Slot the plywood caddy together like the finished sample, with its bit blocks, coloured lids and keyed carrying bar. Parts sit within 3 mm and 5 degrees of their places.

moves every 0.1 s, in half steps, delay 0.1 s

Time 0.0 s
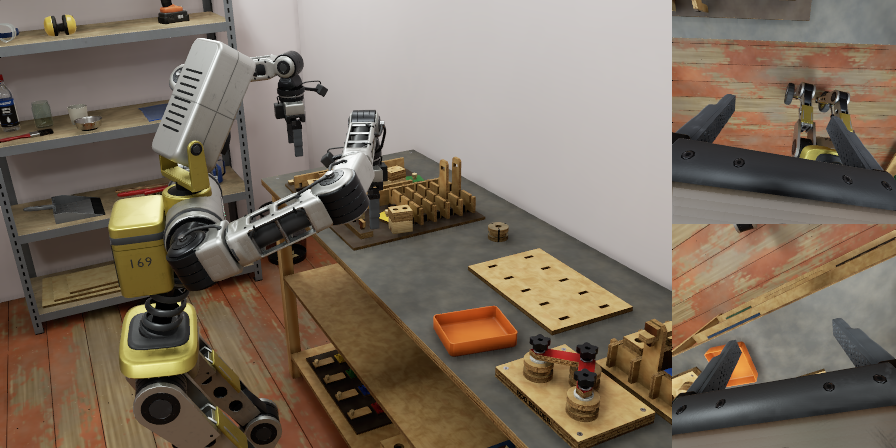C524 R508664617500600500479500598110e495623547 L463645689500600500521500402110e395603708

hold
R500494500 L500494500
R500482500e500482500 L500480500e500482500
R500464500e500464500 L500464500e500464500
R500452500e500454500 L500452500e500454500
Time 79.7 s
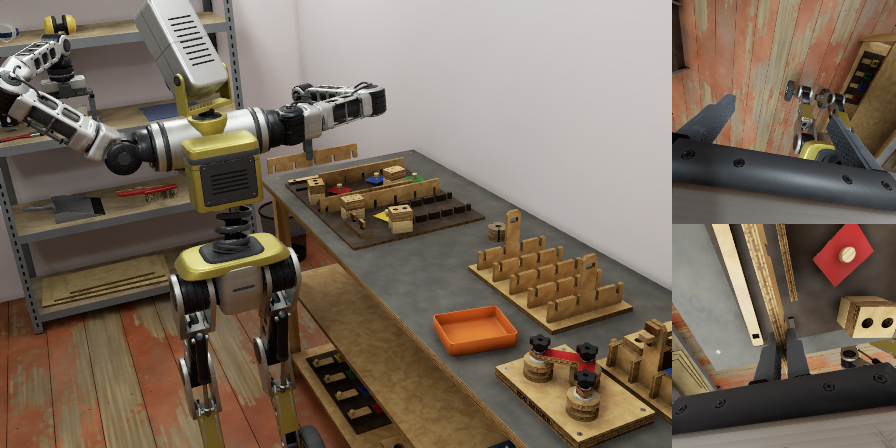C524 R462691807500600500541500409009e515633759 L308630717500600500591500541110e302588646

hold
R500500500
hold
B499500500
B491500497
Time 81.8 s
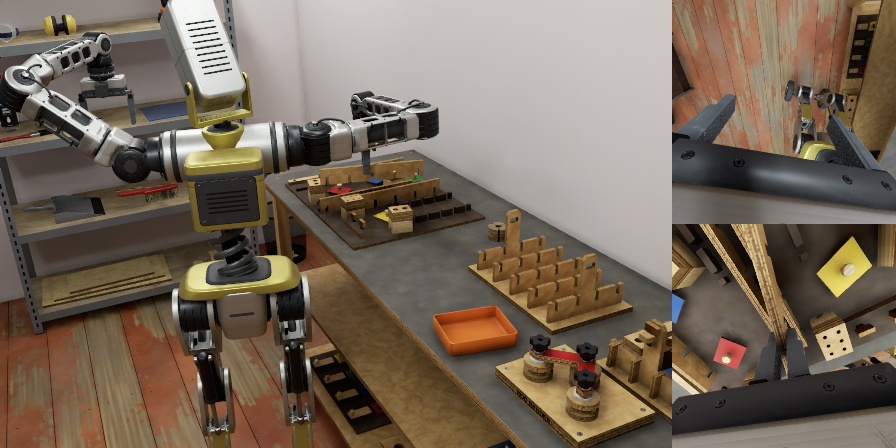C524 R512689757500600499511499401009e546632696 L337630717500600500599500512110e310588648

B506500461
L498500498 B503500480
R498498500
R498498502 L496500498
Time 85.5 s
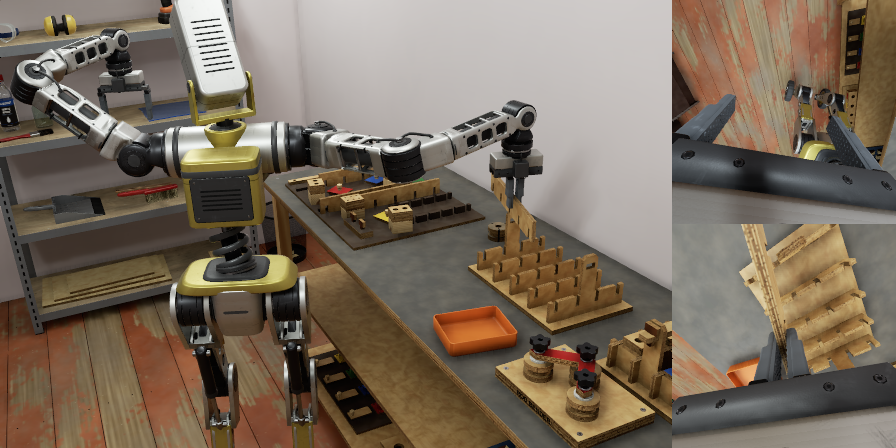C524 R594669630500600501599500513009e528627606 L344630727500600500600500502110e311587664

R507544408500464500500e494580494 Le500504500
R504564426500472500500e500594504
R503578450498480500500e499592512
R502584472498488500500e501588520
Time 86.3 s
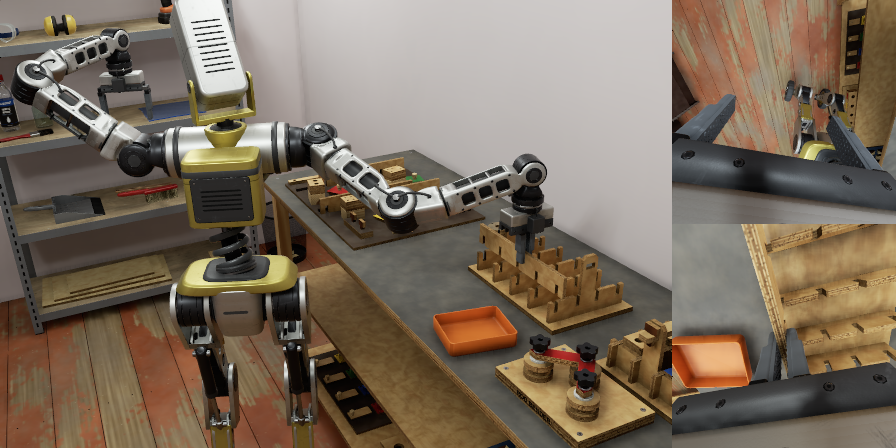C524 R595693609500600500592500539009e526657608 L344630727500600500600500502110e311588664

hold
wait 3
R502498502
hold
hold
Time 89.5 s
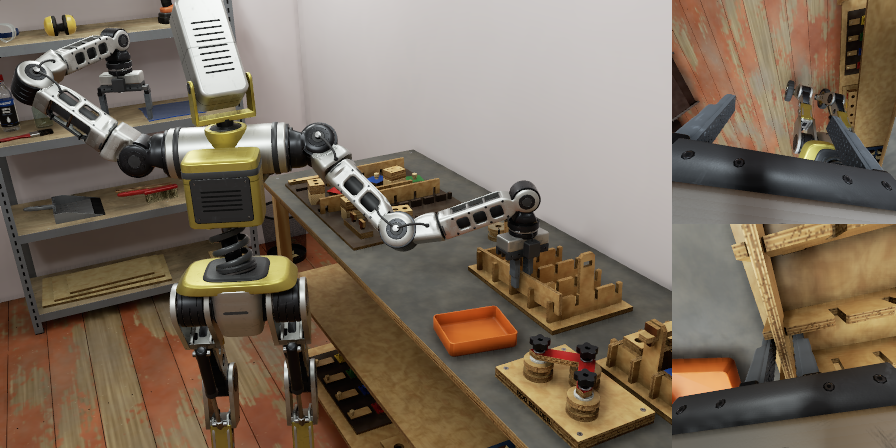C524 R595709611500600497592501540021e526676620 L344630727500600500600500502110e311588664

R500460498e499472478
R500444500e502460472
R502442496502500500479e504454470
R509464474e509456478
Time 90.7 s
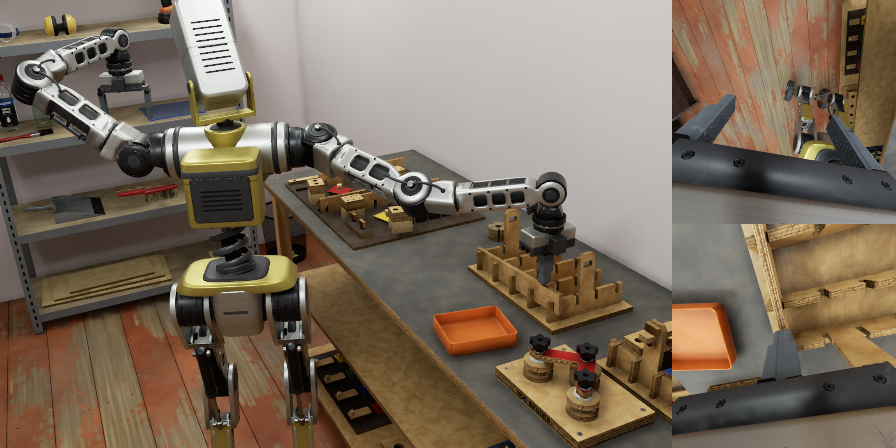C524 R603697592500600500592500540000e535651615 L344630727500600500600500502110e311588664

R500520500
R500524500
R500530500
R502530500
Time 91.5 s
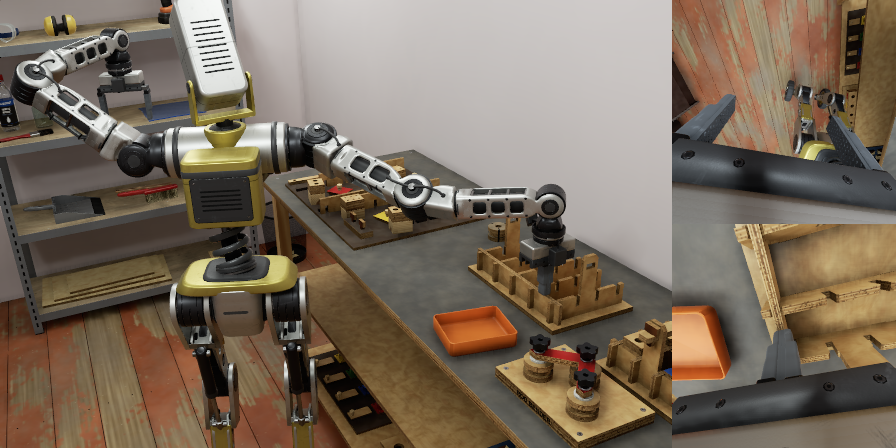C524 R603704592500600500592500540000e535653616 L344630727500600500600500502110e311588664

R500496500
R500486500
R500484500
hold
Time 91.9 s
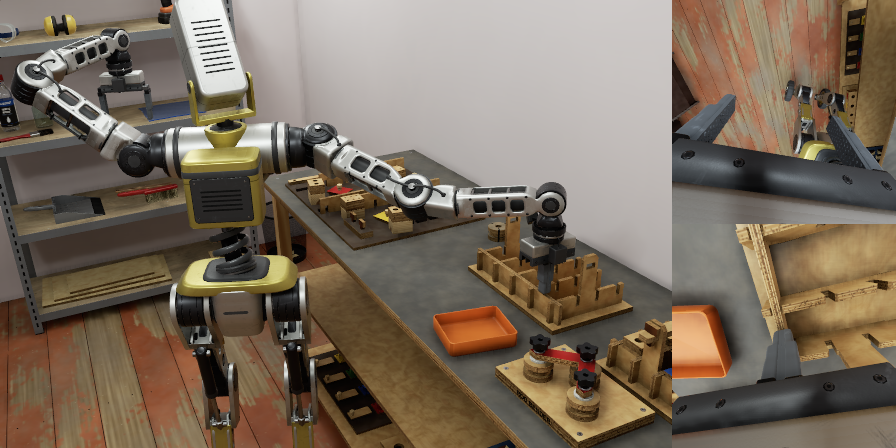C524 R603702592500600500592500540000e535653616 L344630727500600500600500502110e311588664

hold
hold
R500480500500500500518
R500456502e504488498
R501426510500502500500
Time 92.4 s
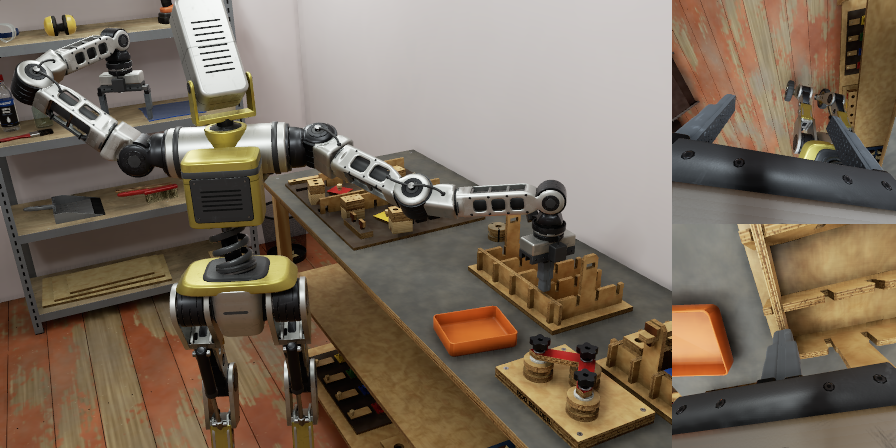C524 R603701592500600500592500540000e535652615 L344630727500600500600500502110e311588664

R501406522500506500500
R502400542500512500500
R502410566500518500500
R505436592500522500500e508490506
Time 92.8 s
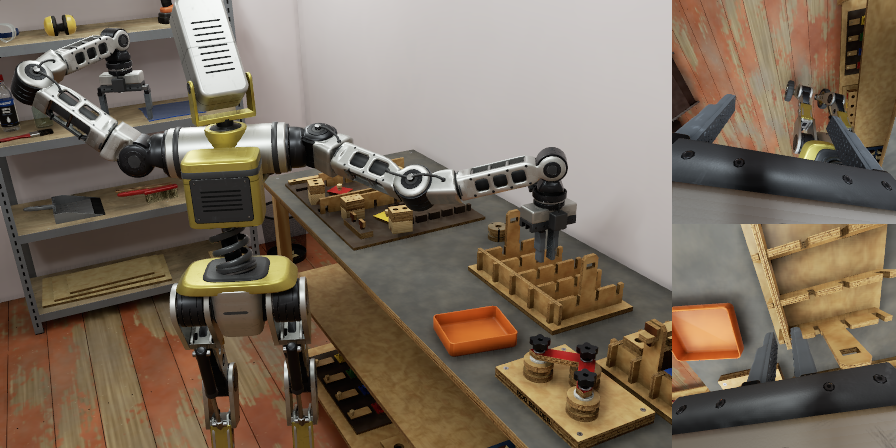C524 R603682597500600500594500535018e536646614 L344630727500600500600500502110e311588664

R504462608500528502500e502486502
R504486616502530502500e502482500
R504500618502530500500e508482504
R505508620502530500500e513474511
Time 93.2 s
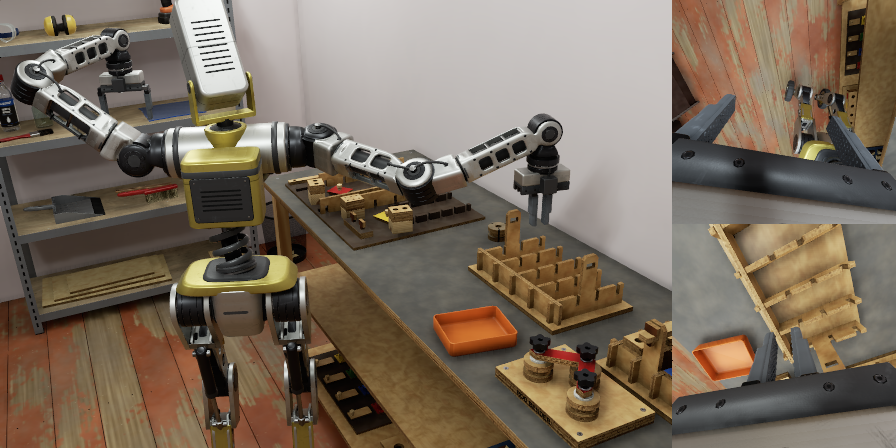C524 R604672618500600499599500517018e537643615 L344630727500600500600500502110e311588664

R505510622502532500500e517458515
R503510622502532500500e519450521 Le500500500
R499508622502532500500e520450529
R491510620502532500500e524468535
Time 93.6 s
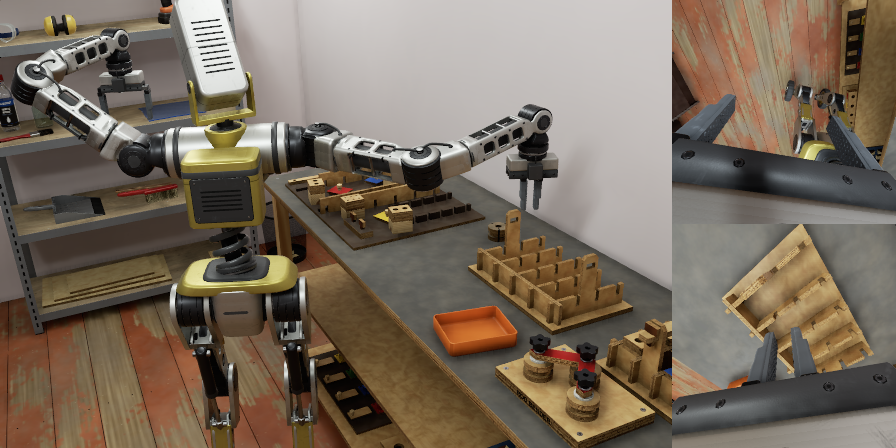C524 R605674644500600500600500494018e540635618 L344630727500600500600500502110e311588664

R483510619500532500500e524488539
R474508617500530500500e526504541
R462506612502530500500e520508535
R448508605502530500500
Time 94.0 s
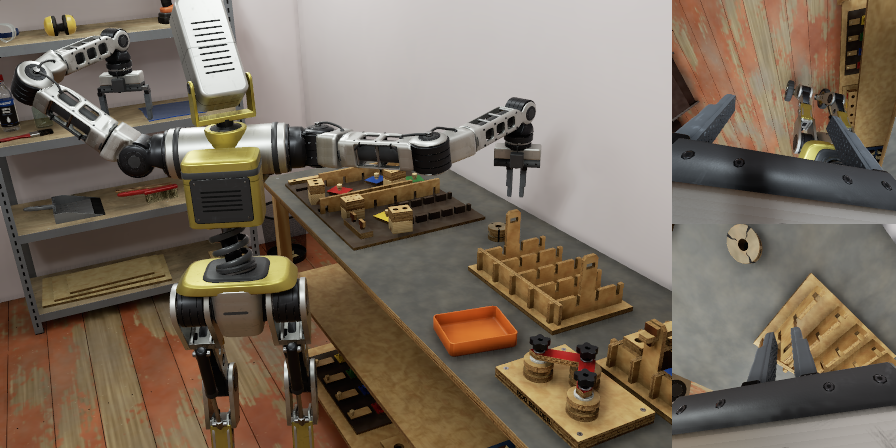C524 R601676670500600499596500472018e545631626 L344630727500600500600500502110e311588664

R438508601500530500500
R429506596500528500500
R421506590502526500500e513506527
R413506581502524500500e511508525
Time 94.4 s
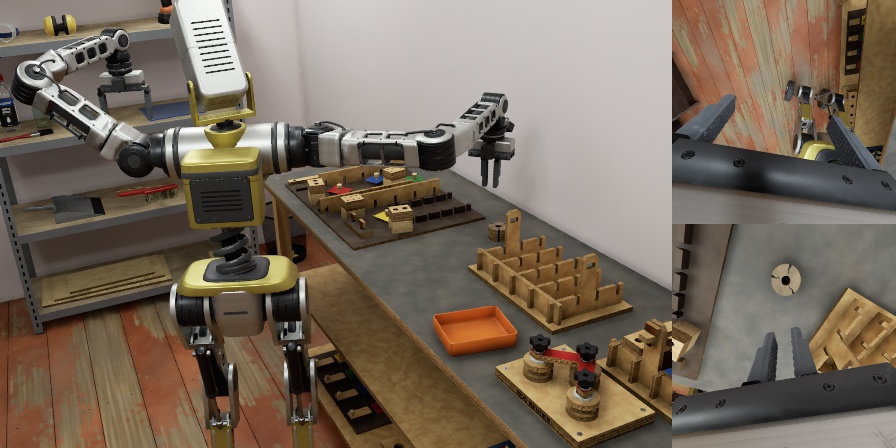C524 R588677692500600499588500452018e548631633 L344630727500600500600500502110e311588664

R408504575500524500500e512506531
R406506573500524500500
R406506573500522500500
R406506573500522502500
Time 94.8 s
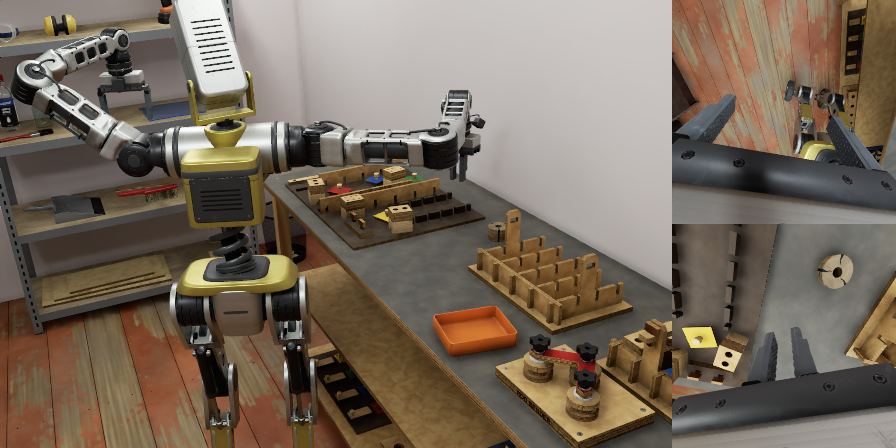C524 R569678708501600500578499438018e551632639 L344630727500600500600500502110e311588664

R406504573500524502500
R406506573502524500500
R404506573502522500500
R404506573500522502500
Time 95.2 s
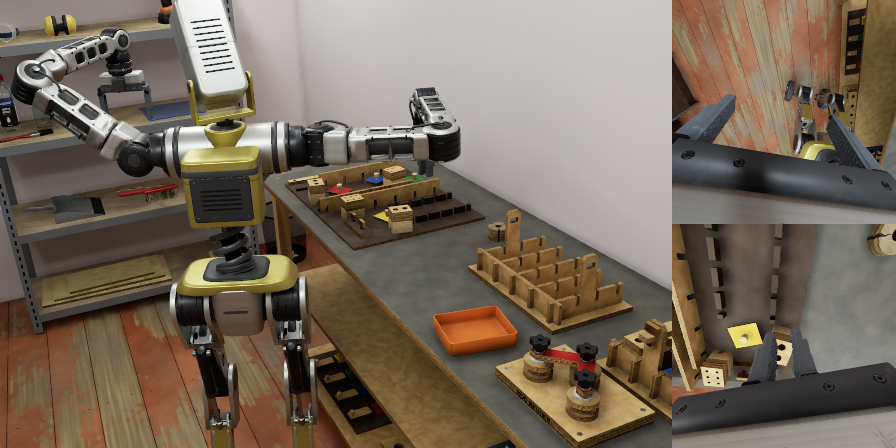C524 R549680724500600500567500426018e554632653 L344630727500600500600500502110e311588664

R406506573500522502500
R408510573500522500500
R410514571500522500500
R414528565500522500500
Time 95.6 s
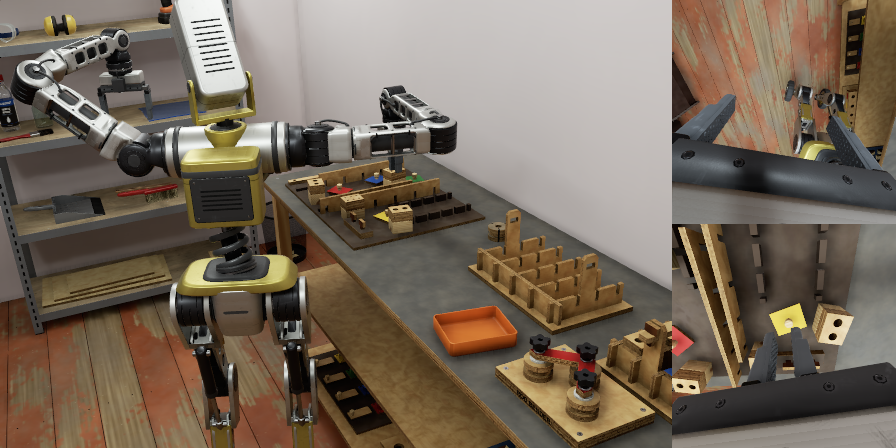C524 R528681740500600500554500416018e554634673 L344630727500600500600500502110e311588664

R423542558502520500500
R439562547502514500500e479516561
R458572532500510500500e482514545
R479564517
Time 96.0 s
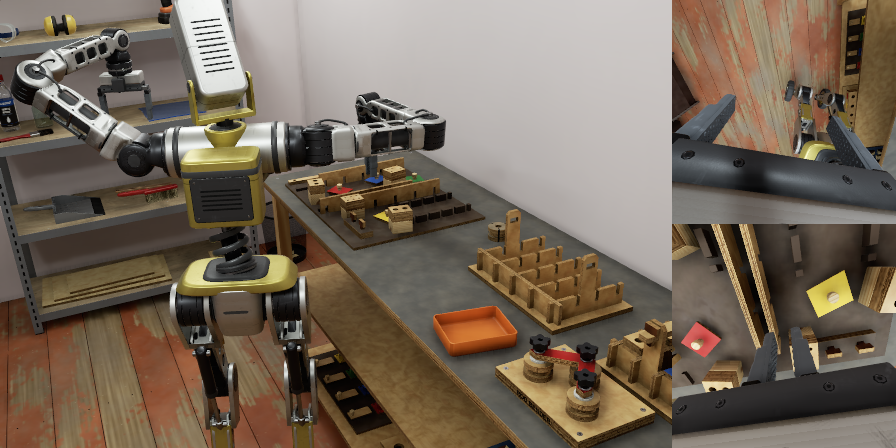C524 R512690752500600500542500409018e549638691 L344630727500600500600500502110e311588664

R494546506
R500524500
hold
R500500500
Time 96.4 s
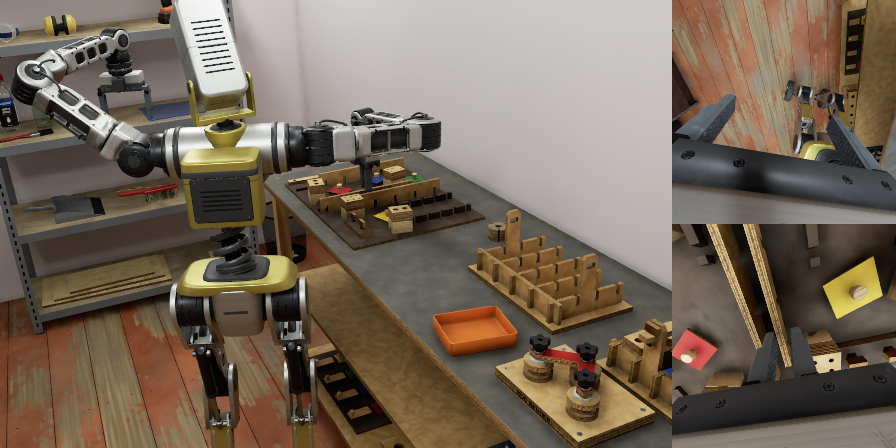C524 R509701754500600499540499408018e547640694 L344630727500600500600500502110e311588664

hold
R500500504
R491502524
R482504545502500502500
R482512545
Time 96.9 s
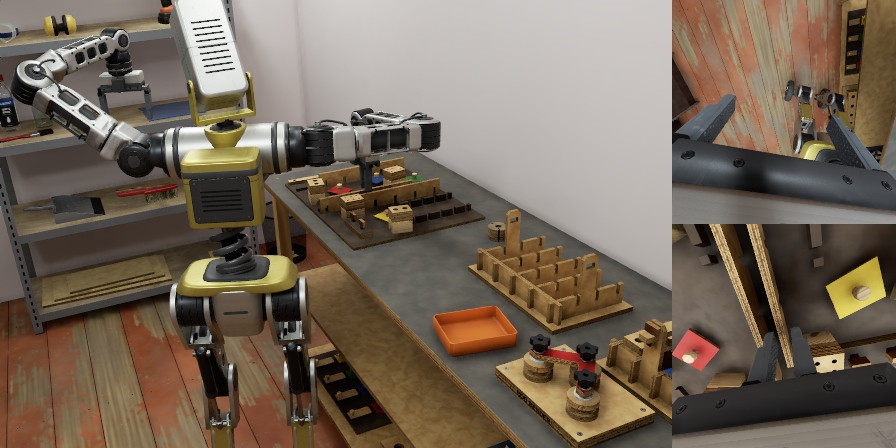C524 R508701756500600500540500408018e547641696 L344630727500600500600500502110e311588664

R486520531
R493532514
R498540504
R500536500
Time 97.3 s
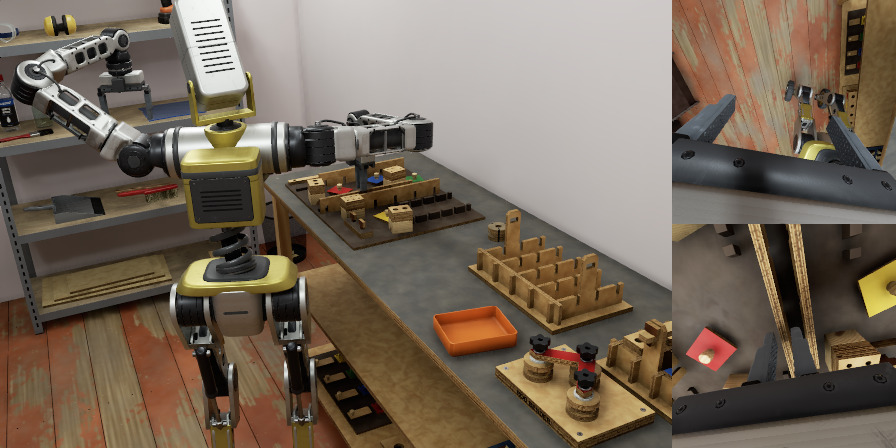C524 R505705763499600500540501408018e543643702 L344630727500600500600500502110e311588664

R500526500
R500514500
R500506500500498500482
R500502500
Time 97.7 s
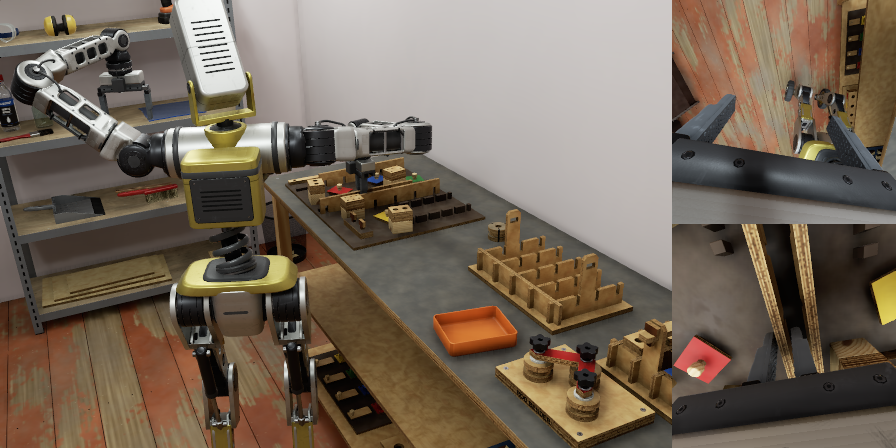C524 R505711763499600500540501408018e542645702 L344630727500600500600500502110e311588664

hold
hold
R500498500
R500476500
R500446500
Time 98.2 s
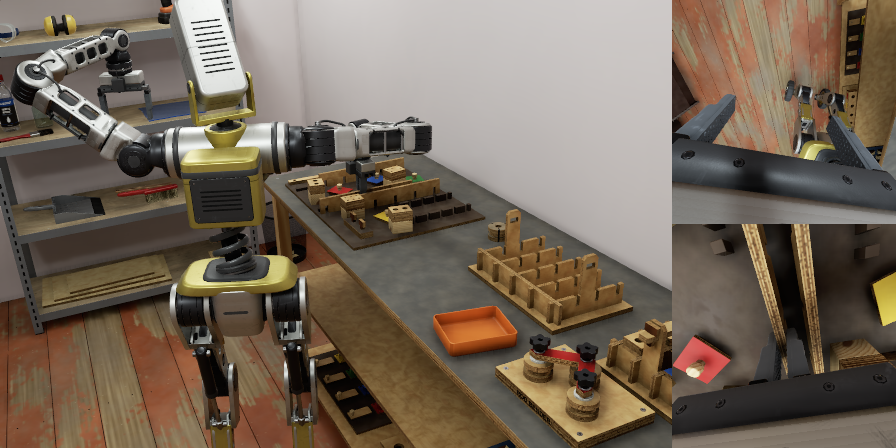C524 R505711763499600500541500409009e542645702 L344630727500600500600500502110e311588664

R500406500
R504380496
R525380479500494500500
R552398459500486500500
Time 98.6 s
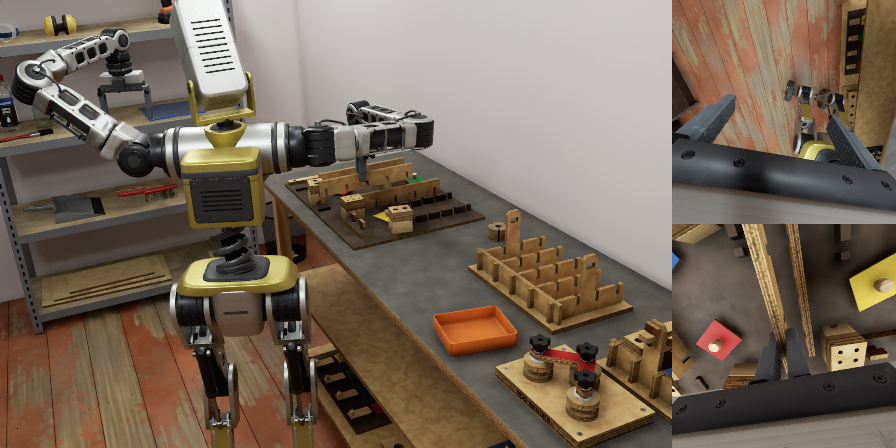C524 R505693763499600501541501409009e544640701 L344630727500600500600500502110e311588664

R582434436500478500500
R598468421498472500500
R607486416498470500500
R609490414500470500500
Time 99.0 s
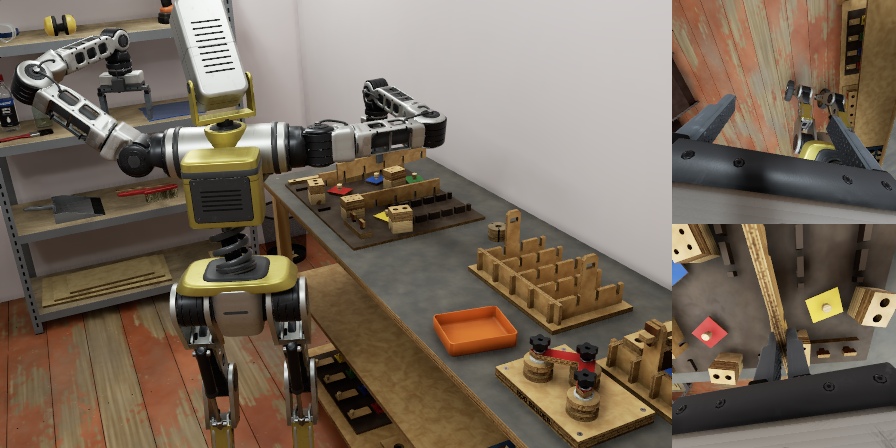C524 R521678751499600501554501416009e551635686 L344630727500600500600500502110e311588664

R609488414500470498500
R609488414500470498500
R607488416498470500500e499498406
R607488416500470500500e494502418
